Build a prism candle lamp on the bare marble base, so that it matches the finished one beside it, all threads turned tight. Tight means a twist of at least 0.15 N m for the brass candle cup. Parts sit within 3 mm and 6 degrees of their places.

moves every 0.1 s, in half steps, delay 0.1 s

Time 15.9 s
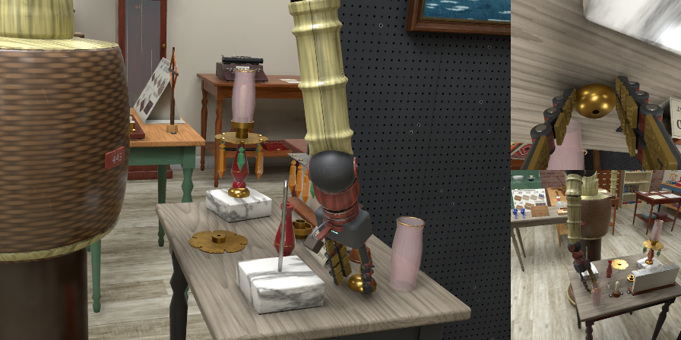C515 R553622518527589537429493570048e502460496

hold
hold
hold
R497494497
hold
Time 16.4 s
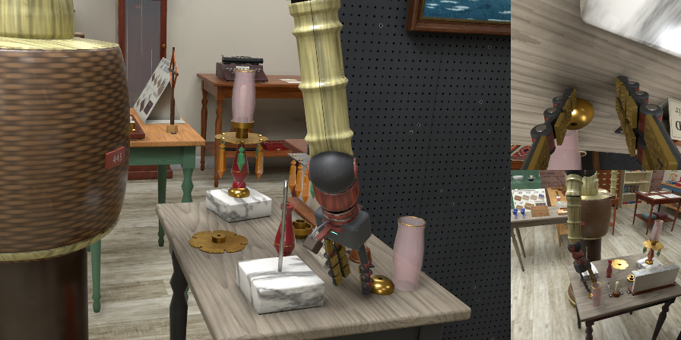C515 R553622518527589537429492570048e502460496

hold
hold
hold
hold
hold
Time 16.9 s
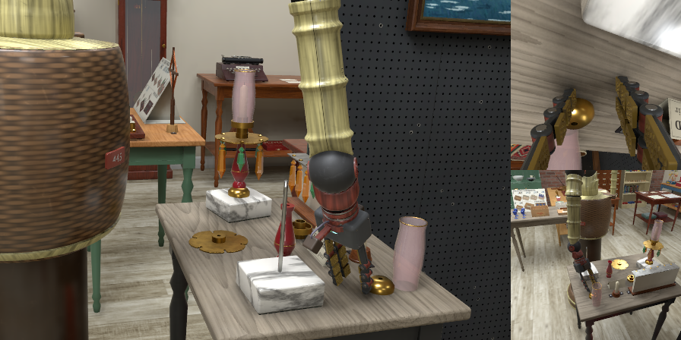C515 R553622518527589537429492570048e502460495

hold
R492478493500500500528
R487460486
R489452485500504500500
R491458491500508500500
R505466496500514500500
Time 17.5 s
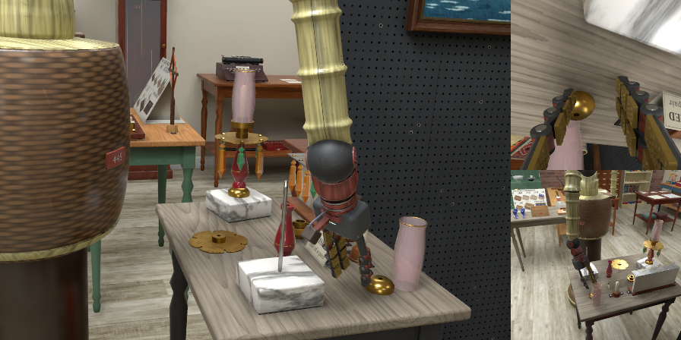C515 R551615516528589537431492572053e500452494

R515474500500520500500
R521482502500526500500
R523484503500528500500
R521486502500524500500
R512490501500516500500
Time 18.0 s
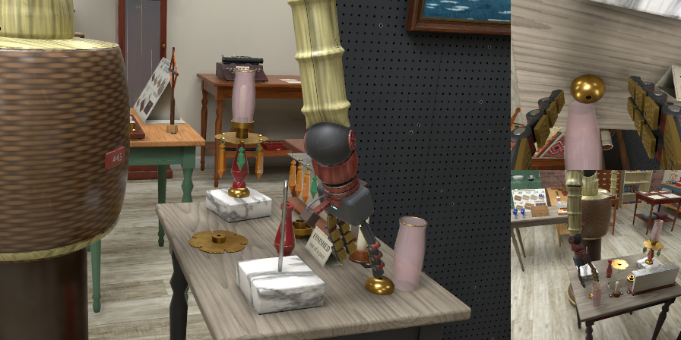C515 R556610516534589530447492585076e499448498

hold
R499494498
hold
hold
R510514507
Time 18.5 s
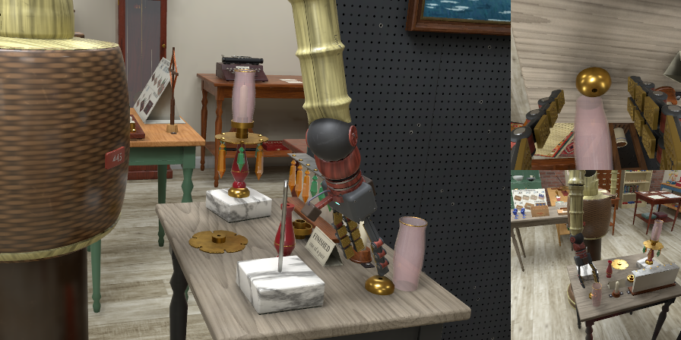C515 R558609516536589528451492587076e499448499

R525532515
R532542521
R533540520501500497483
R527534516
R519526513
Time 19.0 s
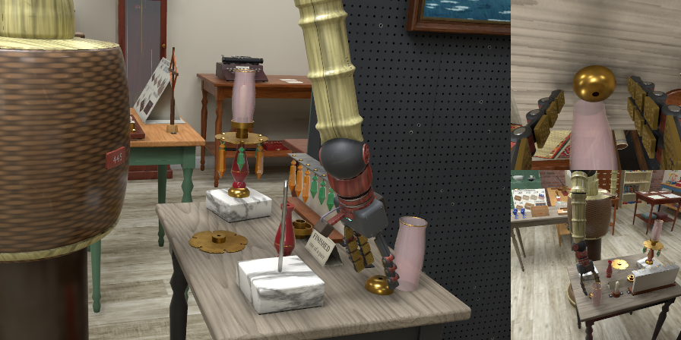C515 R565619520536589528451492587076e502457502

R510512507500502500500
hold
hold
R496496500499500498489
hold
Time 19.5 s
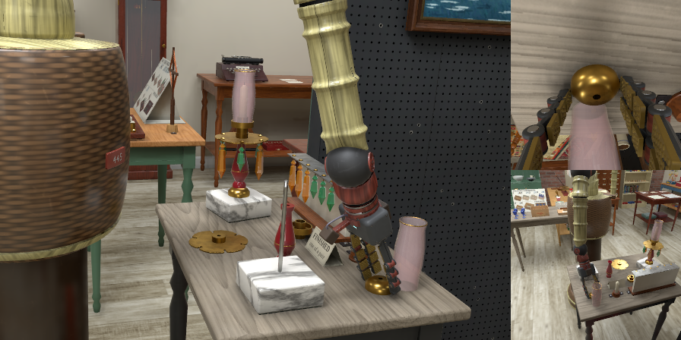C515 R567622521536589528452492587057e504462503

hold
hold
hold
hold
hold
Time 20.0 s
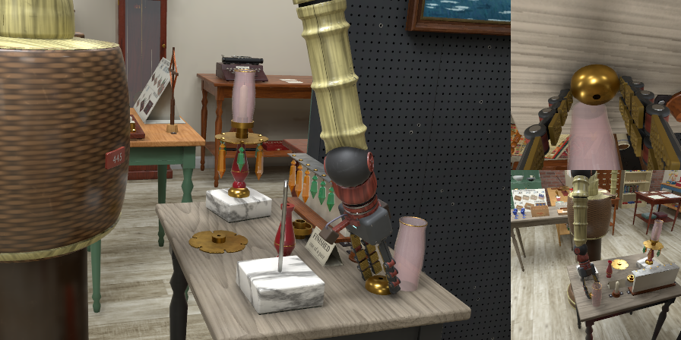C515 R567622521536589528452492587056e504462503

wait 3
R497498499
hold
hold
R495478498
R490456498500500500500
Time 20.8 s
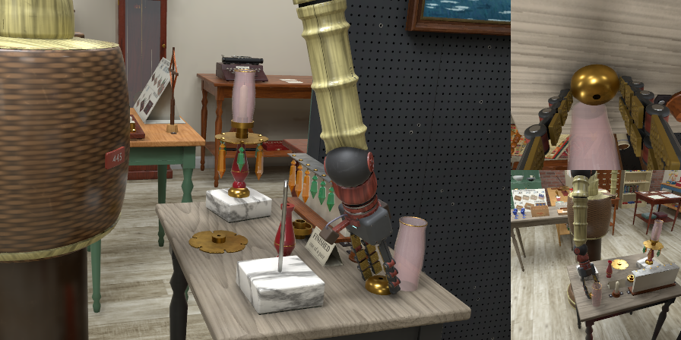C515 R567621521536589528452492587056e504461503

R485438496
R474432492500502500500e483444497
R463418486500504500500
R452406482500506500500
R445400481501510502500
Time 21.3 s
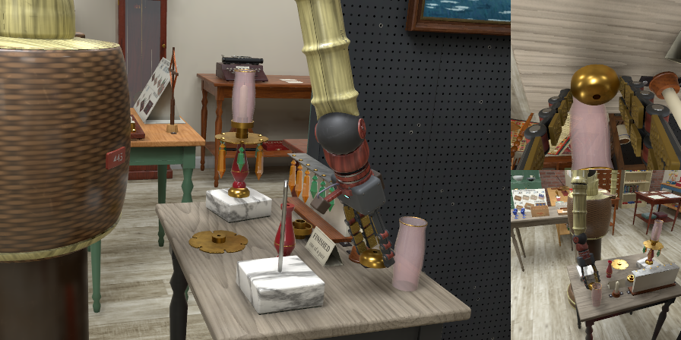C515 R562605519537589527454493588056e499447503

R438402480501512502500
R434404482501518502500
R430406482501524502500
R426408483500530500500e434414509
R423412485500532500500
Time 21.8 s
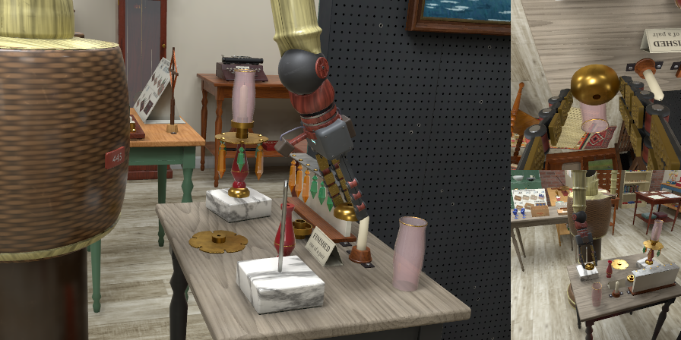C515 R543577514542589519472493596056e479416502

R420418484500536500500
R419422482501536502500
R416428481501536502500
R417436483501536502500
R430452486501530502500
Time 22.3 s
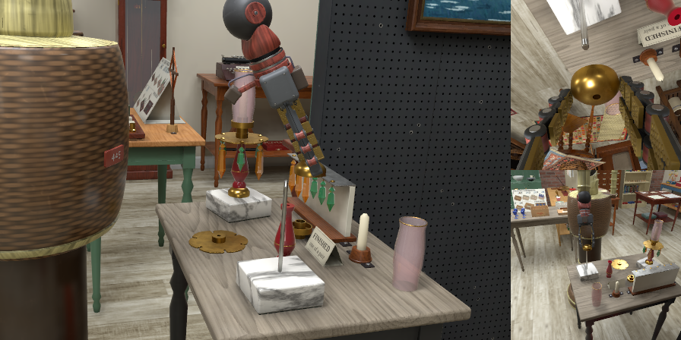C515 R522558510546589505504492600056e452399506

R448468489500520500500
R474484492500510500500
R491494495
hold
hold
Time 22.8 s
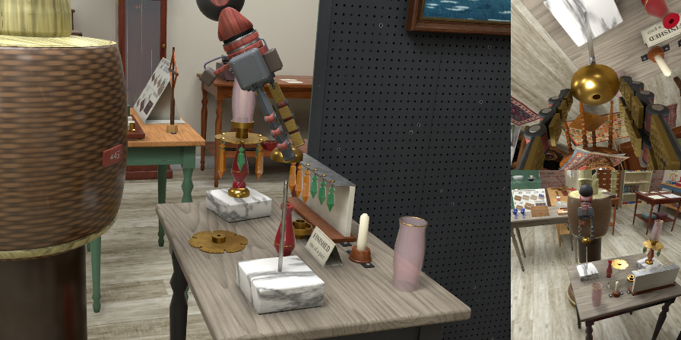C515 R516555508546589501514492599056e444396507

hold
hold
R496494500
R496494500
R497494499
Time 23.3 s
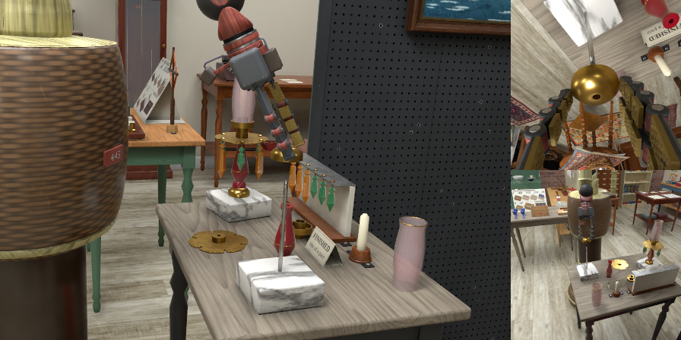C515 R515554508546589501514492599056e444396507

hold
hold
hold
R497510499
R499524498501502502500
R500530500
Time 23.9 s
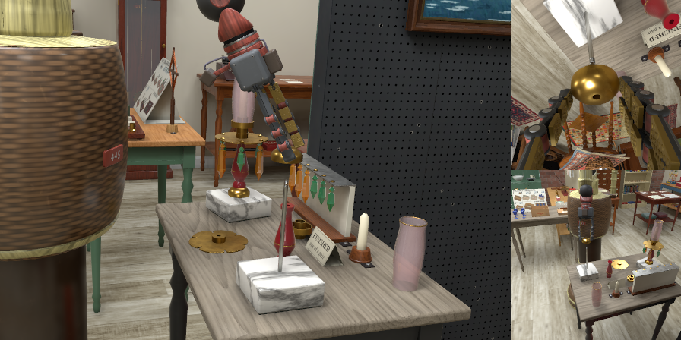C515 R515557508545589501514492599056e446398507

R500528500500500500500
R497524499
R495520498
R497508497500500500500
hold
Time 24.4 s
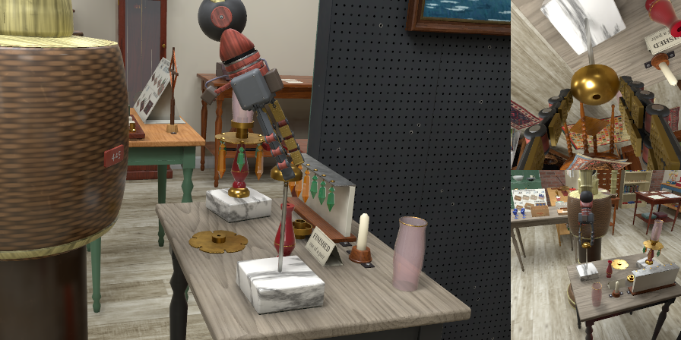C515 R516564509545589501514492599056e450402507

R497496499
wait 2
R497498499
R497500499
R497502499
R497504499
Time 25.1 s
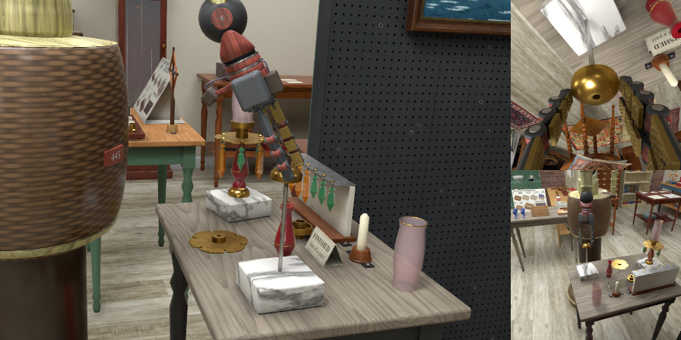C515 R516564509545589501514492599056e451403508

R497504497
R497502497
R497502499
R497502499
R497502499
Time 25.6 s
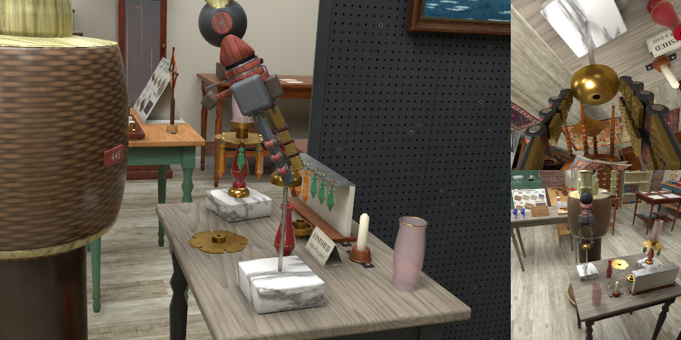C515 R516566509545589501514492599056e452404508

hold
hold
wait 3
R499496498
hold
hold
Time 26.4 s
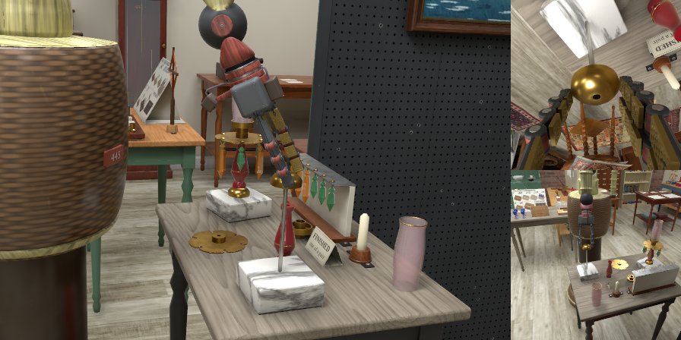C515 R516566509545589501514492599056e452405508

hold
R497516497
R497538497
R497552499
R500552500
R497554499
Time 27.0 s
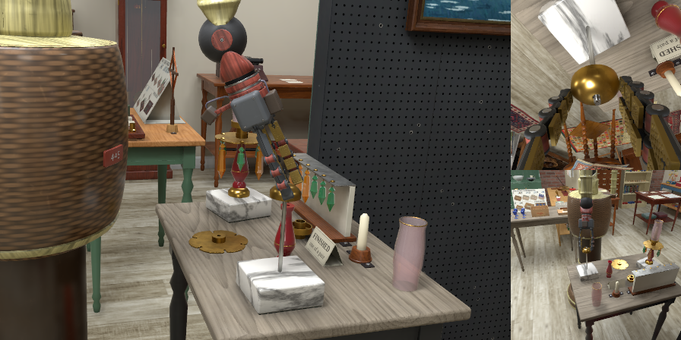C515 R516574509545589501514492599056e457411508

R499554498
R499554498
R497554499
R497552499
R497554499
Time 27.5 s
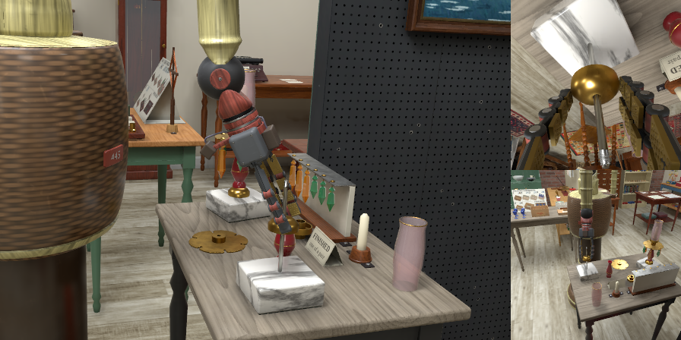C515 R516591509545589501514492599056e467427508

R499554498
R499554498e540554501
R499548498
R499542498
R499530498
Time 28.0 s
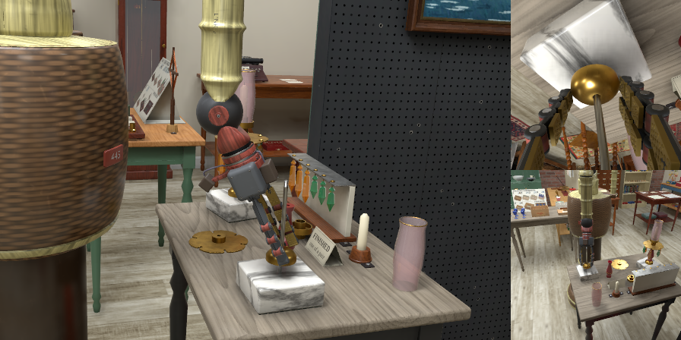C515 R516606509545589501514492599056e474441508

R499518498
hold
hold
R499496498
hold
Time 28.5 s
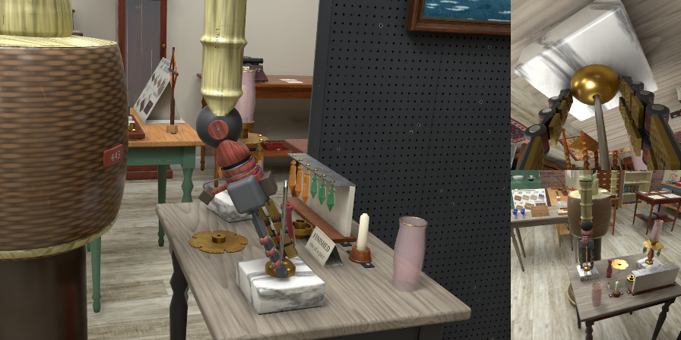C515 R516609509545589501514492599056e475443508

hold
hold
R497496499
hold
hold
hold
R497496499500500500515
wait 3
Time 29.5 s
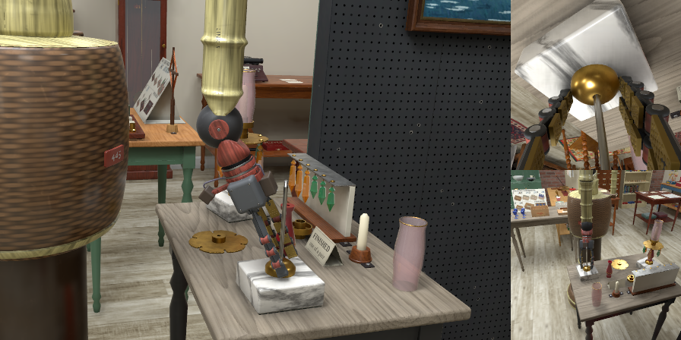C515 R516609509545589501514492599056e475443508

hold
hold
hold
hold
hold
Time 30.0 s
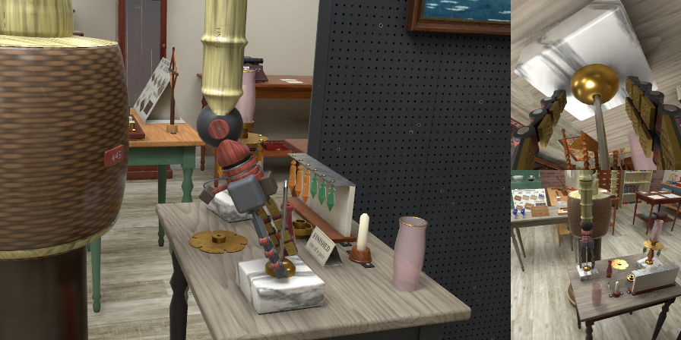C515 R516609509545589501514492599071e475443508

hold
R478488501500500500505
R459476506500500500479
R449466513499498498500
R450458521499492498500
R463448544496482495500
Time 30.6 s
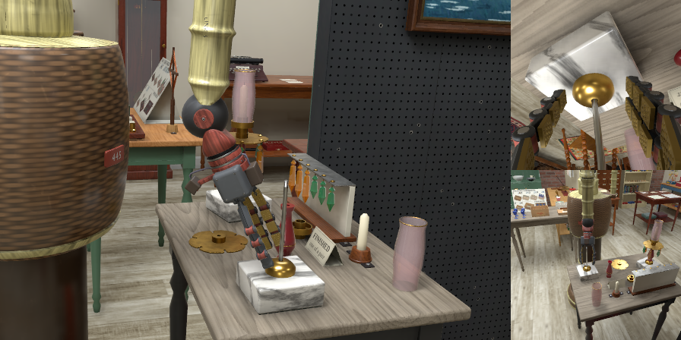C515 R507603511545589501512493599068e470437510

R478440567495472494500
R490444584495464494500
R498452587497462493500
R505460588496462491500
R506464585497466493500
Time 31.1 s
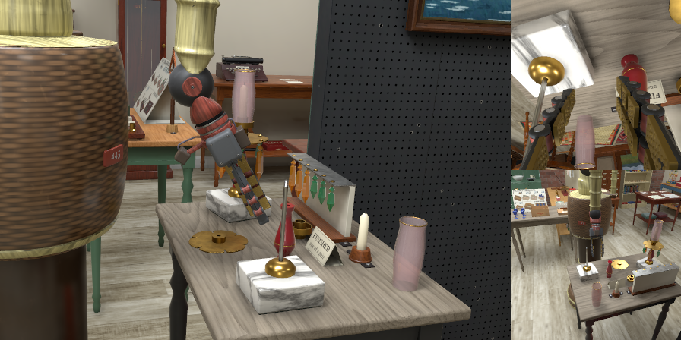C515 R505590532549586510482498598050e464426523

R506470570499472494500
R501478550500480496500
R498488525
R499494507502496499500
hold
